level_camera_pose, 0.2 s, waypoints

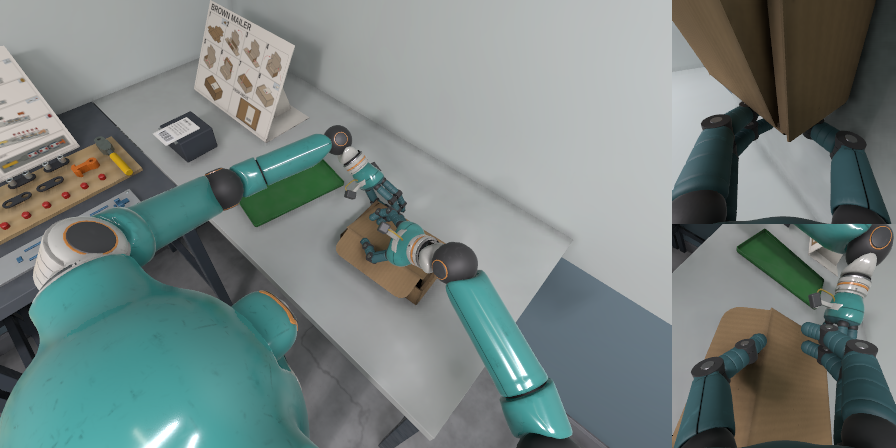R 92 629 460, -48 55 68, 46 -50 73, 38, tips 0 -28 145, 12 27 146, -12 27 146. L 166 718 592, 65 63 -43, -42 76 50, 20, tips 0 19 145, 12 -18 146, -12 -18 147. Base. Camera 759, 2 80 61, 100 -2 0
R523657365452555568546450573038t500500500i500500500m500500500 L542680398565563457458576550020t500500500i500500500m500500500 B500500500

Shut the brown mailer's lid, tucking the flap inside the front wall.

R523657365452555568546450573042t500498501i500501500m500501500 L541680398565563457459576550020
